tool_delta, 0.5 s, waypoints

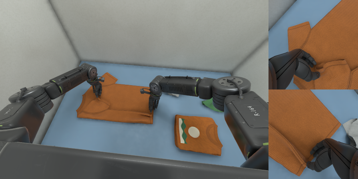R 102 686 289, -7 70 -71, 7 72 69, 22, tips 12 22 104, 18 56 105, 3 56 105, -10 57 102, -23 59 92. L -239 685 392, -6 77 -64, -8 -64 -76, 22, tips 13 -22 105, 18 -57 105, 4 -56 105, -11 -57 102, -23 -59 92. Base. Head 6 57. Camera 1526, 0 84 54, 100 0 0

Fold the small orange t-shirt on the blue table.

R501495449460500499500t500500500i500501500r500500499l500500500 L500508454538500500500t500501499i500500500m500500500r500499500l500500500 B500500500
